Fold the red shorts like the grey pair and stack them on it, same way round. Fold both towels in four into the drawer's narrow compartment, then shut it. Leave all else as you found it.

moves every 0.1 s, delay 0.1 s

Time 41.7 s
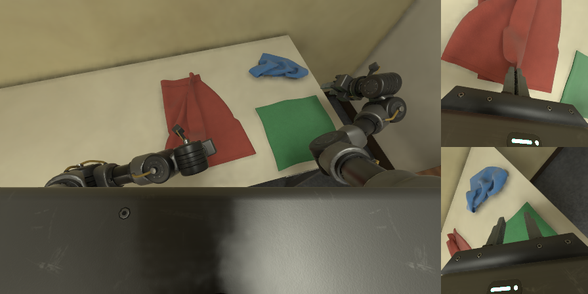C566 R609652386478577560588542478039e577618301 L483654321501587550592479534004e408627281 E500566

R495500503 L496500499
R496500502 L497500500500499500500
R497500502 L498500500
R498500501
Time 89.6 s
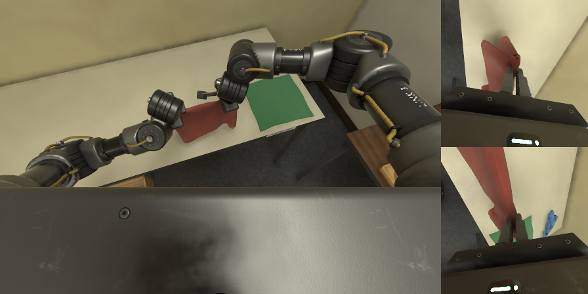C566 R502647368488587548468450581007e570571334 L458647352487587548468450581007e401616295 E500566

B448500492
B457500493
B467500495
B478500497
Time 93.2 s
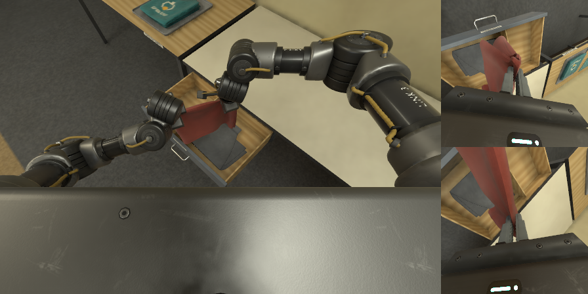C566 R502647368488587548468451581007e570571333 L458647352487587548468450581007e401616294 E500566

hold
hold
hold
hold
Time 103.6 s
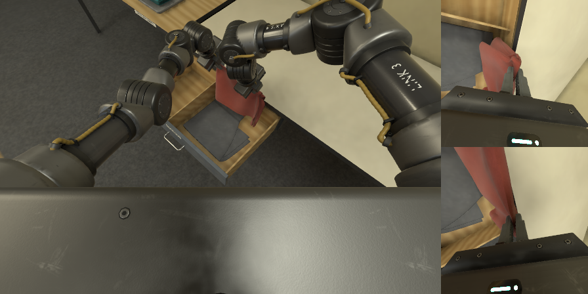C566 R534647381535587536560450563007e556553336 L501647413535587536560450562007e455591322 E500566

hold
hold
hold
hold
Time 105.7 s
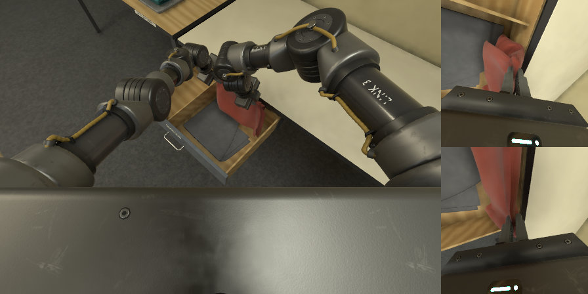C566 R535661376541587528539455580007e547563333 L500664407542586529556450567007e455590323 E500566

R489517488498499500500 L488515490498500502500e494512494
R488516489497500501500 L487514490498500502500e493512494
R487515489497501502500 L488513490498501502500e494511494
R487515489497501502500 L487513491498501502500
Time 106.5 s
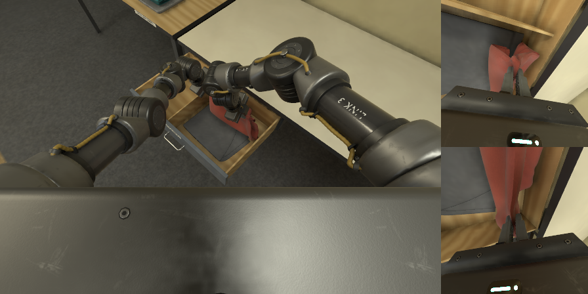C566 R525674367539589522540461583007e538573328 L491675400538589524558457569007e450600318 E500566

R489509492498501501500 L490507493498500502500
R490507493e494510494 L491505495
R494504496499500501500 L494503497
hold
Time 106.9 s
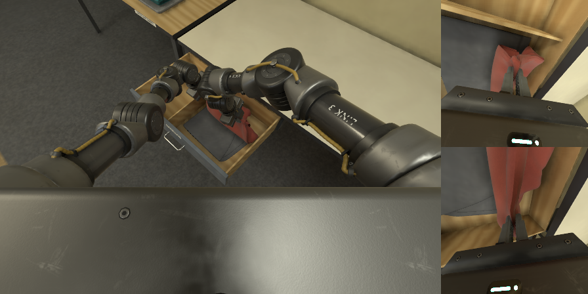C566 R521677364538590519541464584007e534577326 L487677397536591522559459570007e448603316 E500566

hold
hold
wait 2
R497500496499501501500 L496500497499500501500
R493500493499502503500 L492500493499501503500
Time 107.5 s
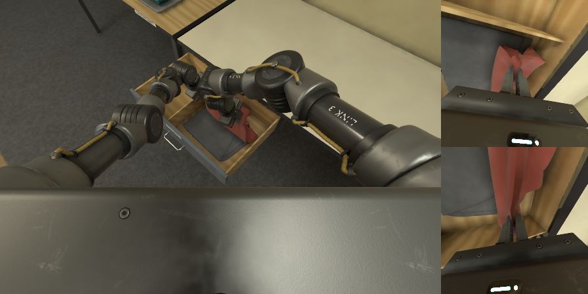C566 R520678364538591519541465584007e534578326 L486678397536591522559460570007e447603315 E500566

R489501490499503504500 L489500490498501504500
R488501489498503505500 L488500489498501505500
R487502488498503505500 L487501489497500505500
R487502488498504506500 L485503487497500506500
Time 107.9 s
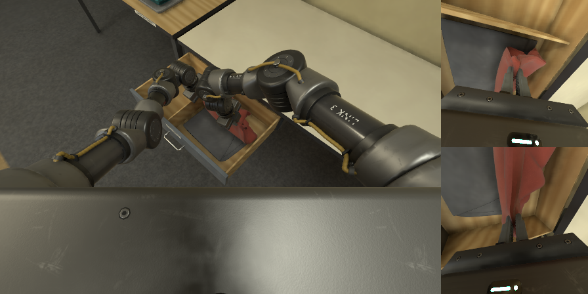C566 R517678361534593517546468583007e535578326 L483678394532593519562464570007e446607313 E500566

R485503487498504506500 L485503487497501506500
R486504487498505507500 L485503487497501506500
R485505486498505507500 L485503486496501506500
R486505486498505507500 L485504486496500507500
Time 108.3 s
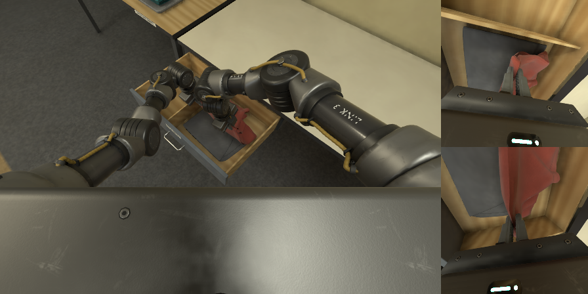C566 R511679356527595513553474581007e537578326 L477679389525596516565471571007e444611309 E500566

R484506485497504507500 L485506486496501507500
R485507486497504507500 L485507485496501507500
R485509486497504508500 L485509485496500507500
R485511486498505508500 L485511485496500507500
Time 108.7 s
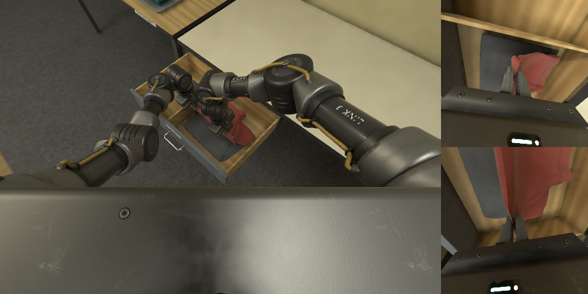C566 R505682350519598508560482578007e539580326 L471681383517598510568481571007e443614306 E500566

R486513486498505508500 L486513486496500506500
R486514487498504508500 L487514487497501506500
R489515489498504507500 L489515488497500506500
R490515490498504507500 L490516490496500506500
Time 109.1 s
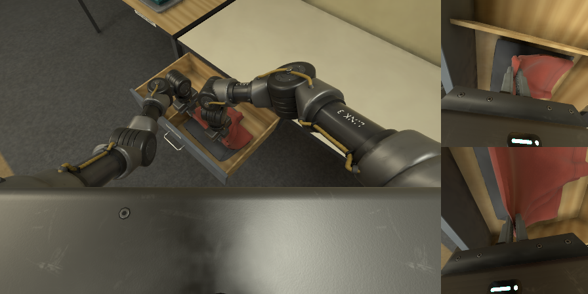C566 R500686345509599505566491575007e542584325 L466686378508599506569490572007e441616304 E500566

R492515492498503505500 L492515493497500505500
R494515494498501504500 L494515494498500503500
R495515495 L495515495498500502500
R496515496499500502500 L496515495
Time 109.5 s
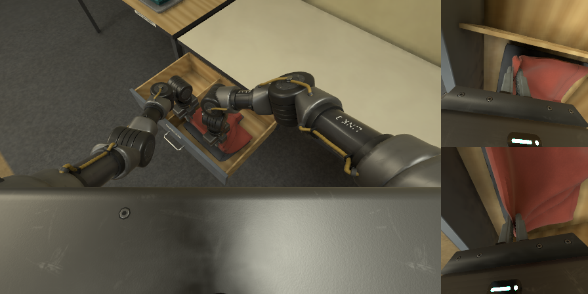C566 R496693342502600502569498572007e542589323 L463692374502600502569497572007e440616304 E500566

R497514497 L497513497499500501500
R498512498499500501500 L498512498499500501500
R499507498 L499507499
R499503499
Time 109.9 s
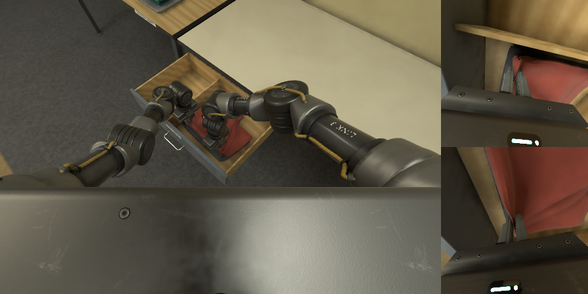C566 R495698341500600500569500572007e540593320 L461698373501600500569500572007e440614306 E500566

hold
R500500500
hold
L500500500
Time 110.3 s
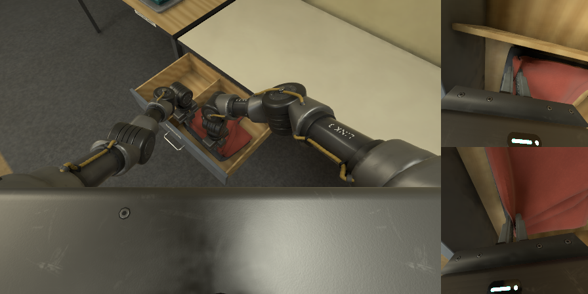C566 R495699341500600500569500572007e540593320 L461699373500600500569500572007e440614306 E500566

hold
R500502500 L500502500500500501500
R499504499 L500504499
R499506499 L499506499
R499506499 L499506500
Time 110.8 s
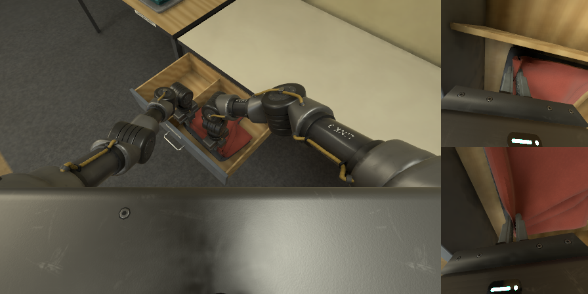C566 R495700341500600500569500572007e539594319 L461700373500600500569500572007e441614307 E500566

R500506500 L500506500
R500506500 L500506500
R500506500 L500506499e502495504
R499506500 L500506499e502495504
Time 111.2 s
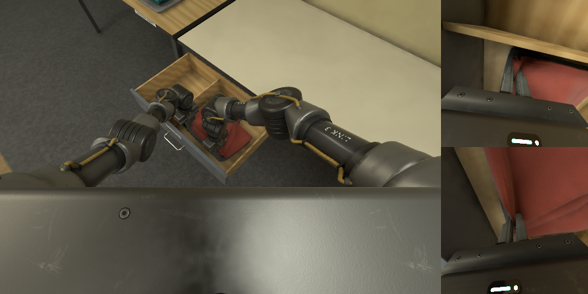C566 R495702341500600500569500572007e538595318 L461702373500600500569500572007e441613308 E500566

R499507500 L500507499e502495504
R500507500 L499507499e503496504
L500505500
R500500501 L500500500
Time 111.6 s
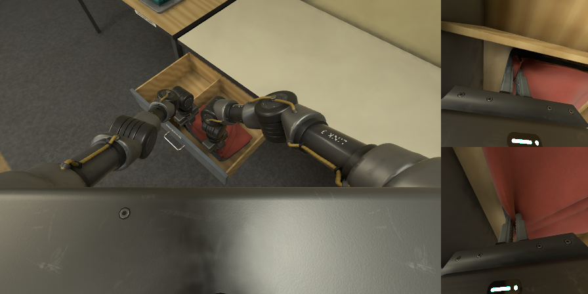C566 R494704340500600500569500572007e536597316 L461704373500600500569500572007e442611310 E500566

R501499501 L500500500
hold
hold
hold
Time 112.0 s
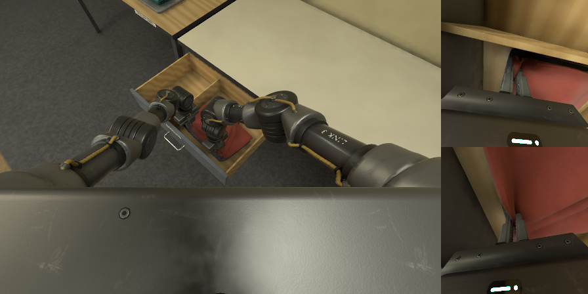C566 R494704340500600500569500572007e536596316 L461704373499600500569501572007e442611309 E500566

R501501501
hold
R501502501 L500502500
R502503501499500500506 L500503500500500500506
L500503500
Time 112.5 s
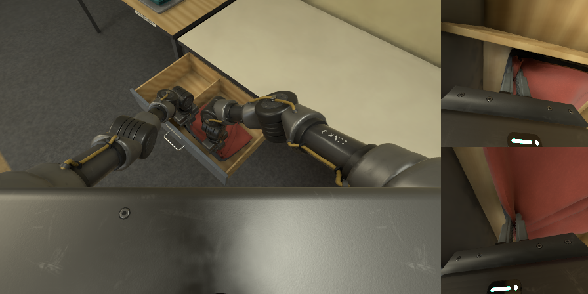C566 R494704340500600500569500572007e536597316 L461704373500600500569500572007e442611310 E500566

R502503502500501500515 L500504500500500500511
R502503502
R501502501500500500510 L501502500500500500510
hold
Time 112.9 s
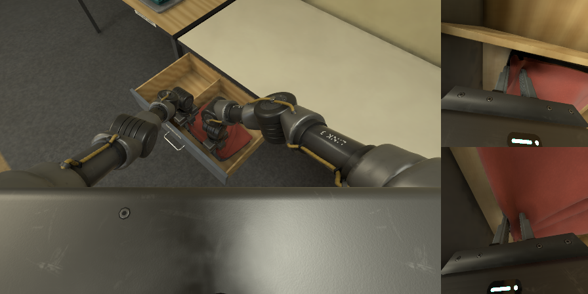C566 R495705340500600500569500572022e536597316 L461705373499600500569500572023e443610310 E500566

R500501500500500500511 L500501500500500500511
L500501500
R500501500500500500503 L500501500500500499503
R500498500 L500498499
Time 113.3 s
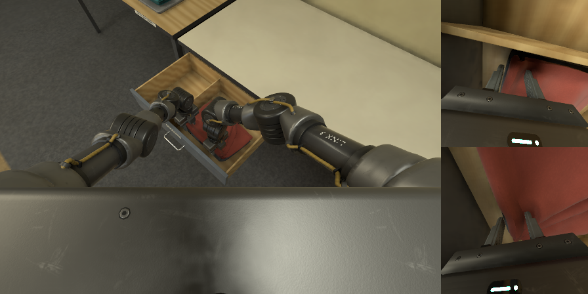C566 R495705341500600500569500572043e535597315 L461705373500600500569500572043e443610310 E500566

R500495499500500500503 L499495499500500500503
R499490499 L499491498
R499486499 L499486498
R498482498500500499500 L498482497501500499500
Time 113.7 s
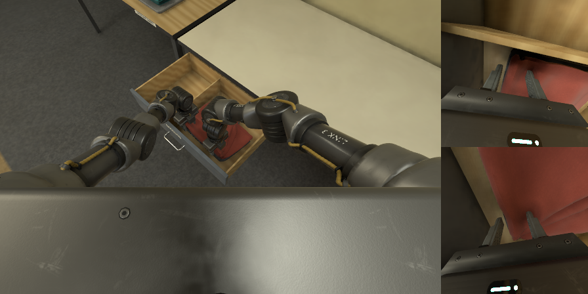C566 R495704340500600500569500572049e537596317 L461703373500600500569500572049e441612308 E500566

R498479497501500499500 L498479498
R497475497502500498500 L497476497502500498500
R498473497502500498500 L497473497502500498500
R497472497503500497500 L497472498503500497500
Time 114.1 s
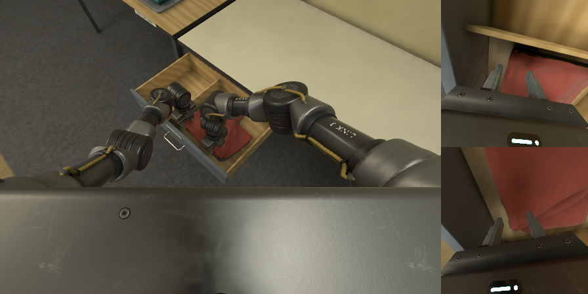C566 R494696340501600501570498572049e541592321 L460696372501600502569498572049e438618302 E500566

R499472499504500496500 L499471499503500496500
R501472500505500495500 L500472501504500495500
R503473500505500494500e495481508 L500473503506500494500
R506474500506500493500 L500474505507500494500
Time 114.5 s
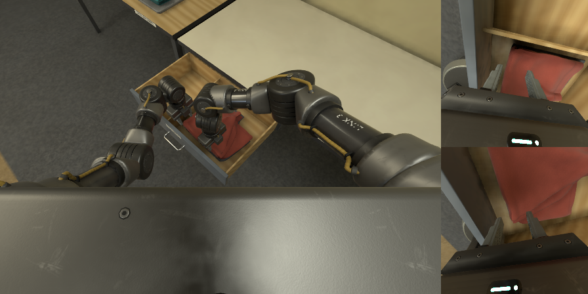C566 R493685339506600506569491572049e542587324 L459684371506600507569491572049e439623296 E500566

R507475500506500493500 L500476506506500494500e509502496
R508475501506500494500e493479507 L501476509506500494500
R509476502506500494500e492472508 L501476510506500494500
R511478502505500494500e490472507 L502477511505500495500
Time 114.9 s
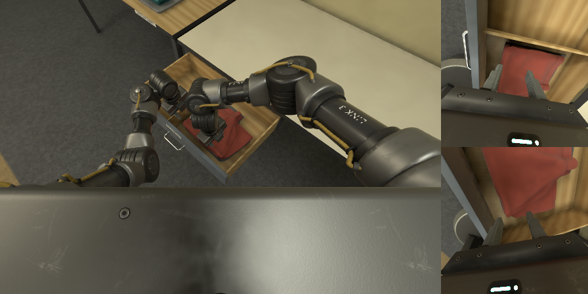C566 R496674339514598515568480570049e540579327 L459674374514598515568479571049e442624294 E500566

R511479501505500494500e491474505 L502478511505500495500
R511479501505500495500e492474505 L502480512505500495500
R511481501505500496500e491475504 L502482511505500495500
R511483502504500496500e492476503 L502483511504500496500
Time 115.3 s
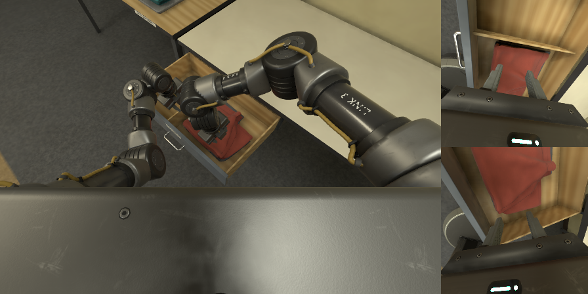C566 R500666340521595522566470569049e536569329 L460666378522595523566469568049e447623295 E500566

R510485503503500496500e494481502 L502484510504500497500
R507490501502501497500 L501490507
L500496503501500499500
R501499500
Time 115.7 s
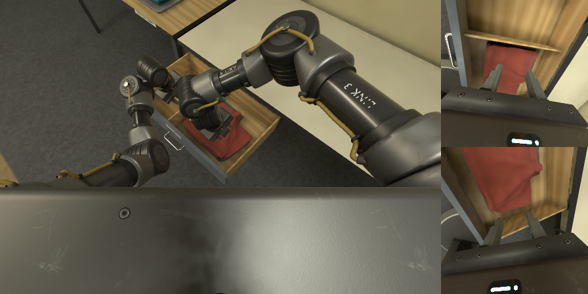C566 R504660341526593526565463567049e534561330 L460660382525593527564463567049e449621297 E500566

hold
hold
R500499500 L501499499
R500494500e500494500 L500494499e500495500
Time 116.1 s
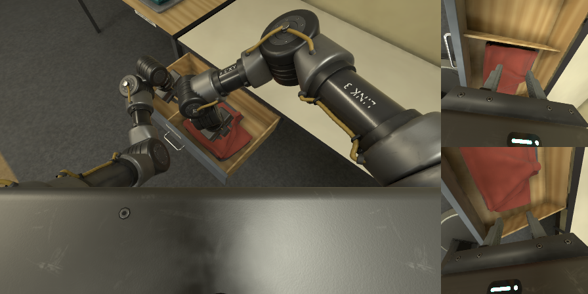C566 R504660341526593526565463566049e534561330 L460660382526593527564462567049e449621297 E500566

R500487500e500486500 L500487500e500487500
R500479500e500479500 L500479500e500479500
R500474499e501475500 L501474499e502476500
R500471499e501472501 L500471499e504474501
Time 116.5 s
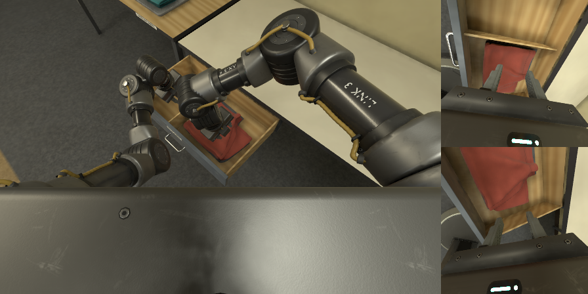C566 R504660341526593526565463566049e534562330 L460660382526593527564462567049e450622297 E500566

R500471500e501473501 L500471500e504474502
R500474500e501475501 L500474500e502476501
R500479500e500478500 L500478500e499477500
R500478500e500477500 L500478500e499477500
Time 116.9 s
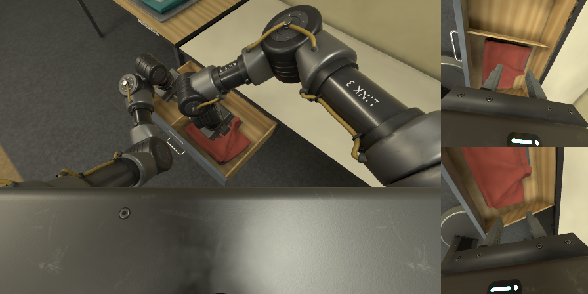C566 R504658341526593527565463566049e534561331 L460658382526593527564462567049e451621298 E500566

R500478499e500477500 L500477500e499477500
R500476499e500476500 L500476500e501476500
R501477500e500477500 L500477500e500477500
R500478500e500478500 L500479500e499478500
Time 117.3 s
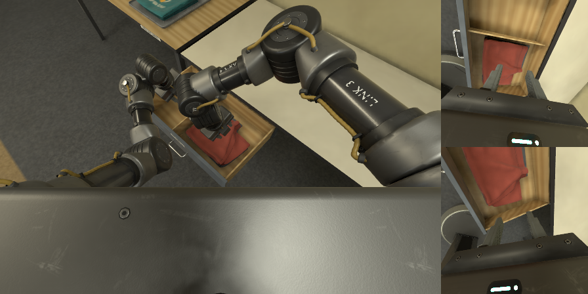C566 R504658340526593526565463566049e534561331 L460658382526593527564462567049e451621298 E500566

R500479500e500479500 L500479500e499478500
R500481500e500480500 L500480500e498479499
R500485500e499483499 L500485500e495481498
R500491500 L500492499e495488498
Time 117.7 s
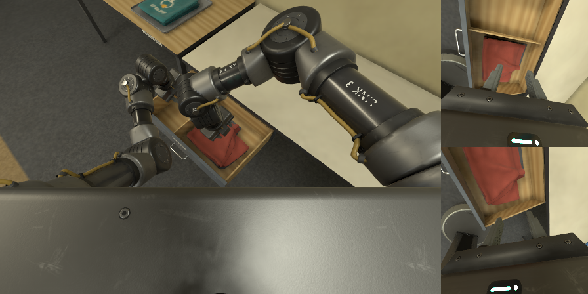C566 R504659341526593526565463566049e534561330 L461659382526593527564462567049e450621297 E500566

hold
R500500500
L500499501
hold
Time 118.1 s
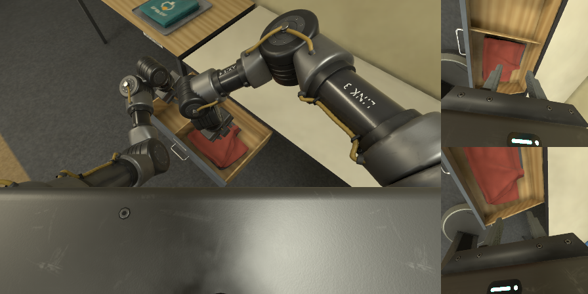C566 R504660340526593526565463566049e534561330 L460660382526593527564462567049e449621297 E500566

hold
hold
B500500496
B500500489
B501500482
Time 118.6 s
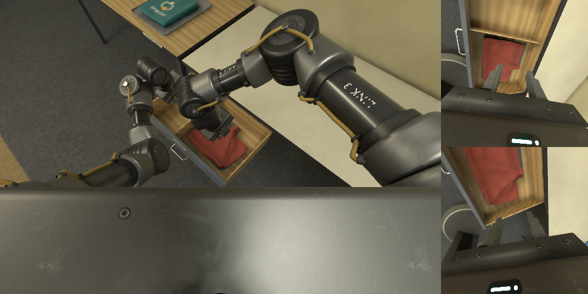C566 R504660341526593526565463566049e534561330 L461660382526593527564462567049e449621297 E500566

B501500476
B501500470
R501500500 L502500500 B501500463
B501500457
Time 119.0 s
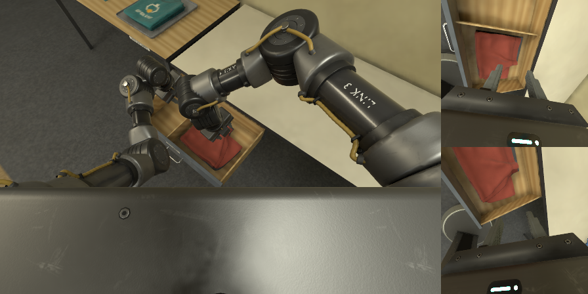C566 R504660341526593526565463566049e532561330 L460660382526593527564462567049e448621296 E500566

B501500451
B501500447
R502499500 L501499500 B502500441
B502500436
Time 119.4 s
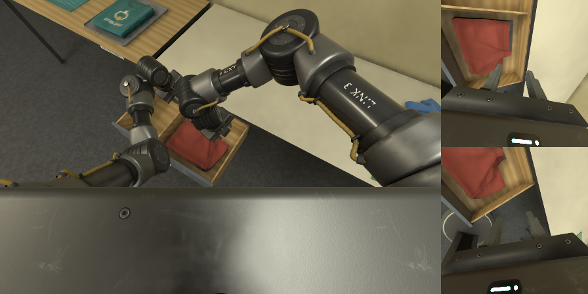C566 R504660341526593526565463566049e532561331 L461660382526593527564462567049e448621296 E500566

B502500432
L501500500 B502500428
R500500499 B503500423
B503500420
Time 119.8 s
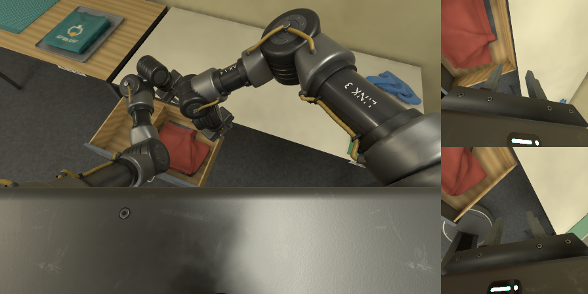C566 R505660341526593526565463566049e531561331 L461660382526593527564462567049e447621295 E500566

B502500417
R501500500 B502500416
B503500412
L501499499 B503500411
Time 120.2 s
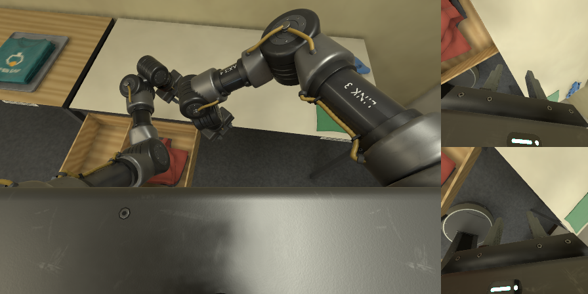C566 R505660341526593526565463566049e531561331 L461660382526593527564462567049e447621295 E500566

B503500409
B503500408
B503500408
B502500409
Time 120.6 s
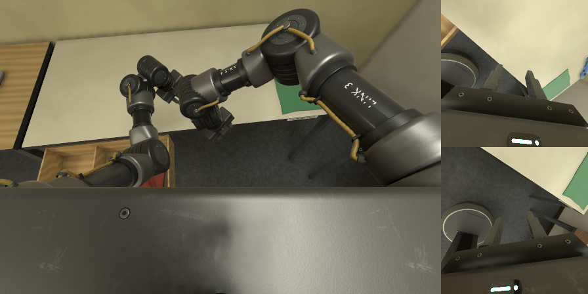C566 R505660340526593526565463566049e531561331 L461660382526593527564462567049e447621295 E500566

B502500409
B503500411
B503500412
B503500414
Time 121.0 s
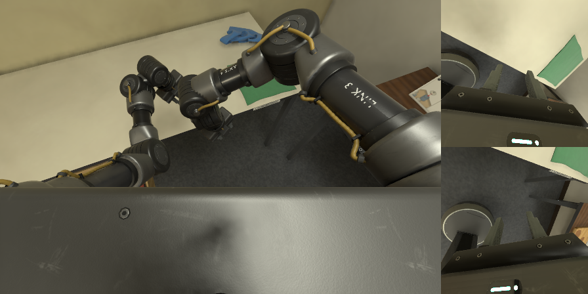C566 R505660341526593526565463566049e531561331 L461660382526593527564462567049e447621295 E500566

B502500417
B503500421
B502500425
B502500429
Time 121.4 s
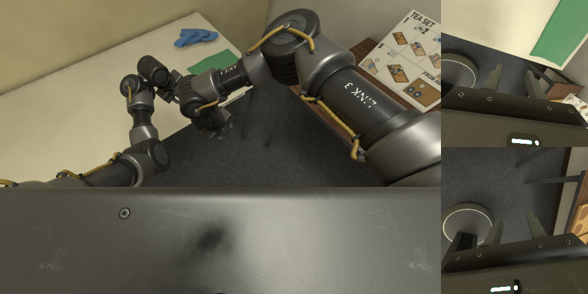C566 R505660341526593526565463566049e531561331 L461660382526593527564462567049e447621295 E500566

B502500433
L499499500 B503500437
B502500443
L499500500 B501500449
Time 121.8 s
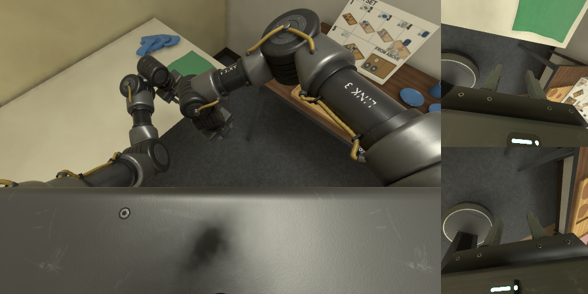C566 R505660341526593526565463566049e532561331 L461660382526593527564462567049e448621296 E500566

R499499499 B501500455
B502500460
B502500465
L499500500 B501500472
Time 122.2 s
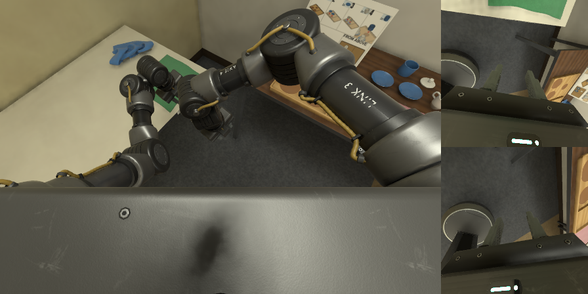C566 R504660341526593527565463566049e533561331 L461660382526593527564462567049e448621297 E500566

B500500478
R499500500 B500500485
L499499499 B500500492
B502500497
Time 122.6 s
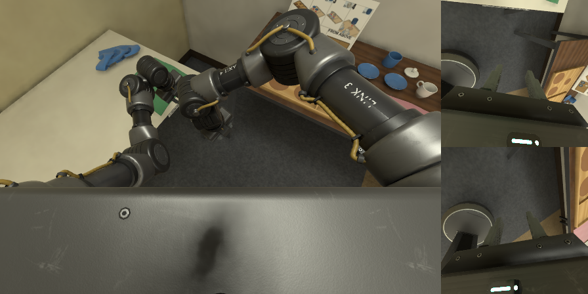C566 R504660341526593526565463566049e533561330 L461660382526593527564462567049e449621297 E500566

B508500500
B517500500
B527500500
B537500500
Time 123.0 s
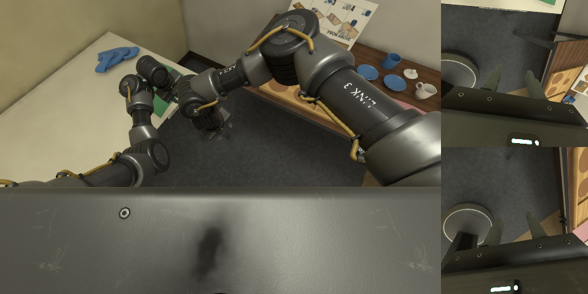C566 R504660341526593527565463566049e534561330 L461660382526593528564462567049e449621297 E500566

B546500500
B554500499
B560500499
B565500500
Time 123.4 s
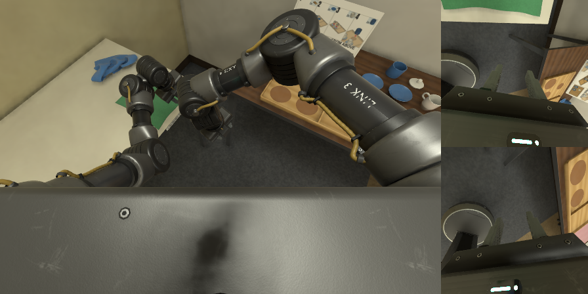C566 R504660341526593527565463566049e534561328 L461660382526593527564462567049e449621294 E500566

L500501501 B568500501
B571500501
B572500501
B572500500
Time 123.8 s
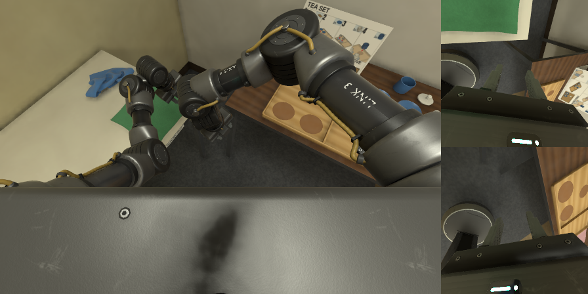C566 R504660341526593526565463566049e534561327 L460660382526593527564462567049e449621293 E500566

B570500500
B566500501
B561500501
B554500500
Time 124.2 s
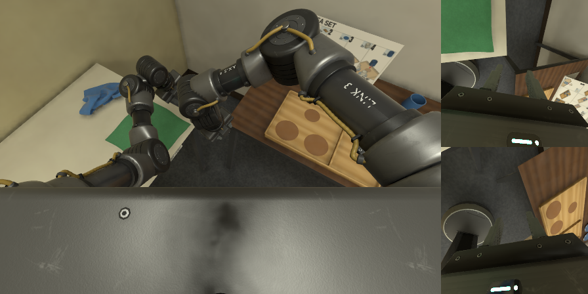C566 R504660340526593526565463567049e534561326 L460660381526593527564463567049e449621293 E500566

B548500500
B540500501
B530500501
B520500500
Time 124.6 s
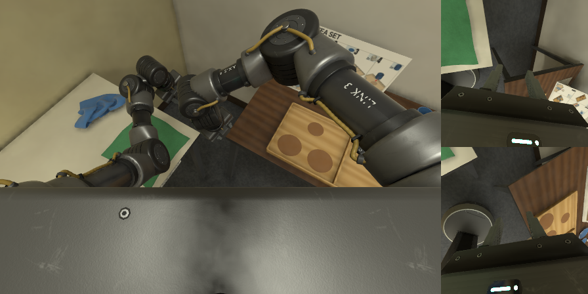C566 R504660340526593526565463567049e534561328 L460660381526593527564463567049e449621295 E500566

B510500500
B504500504
B503500512
B506500523
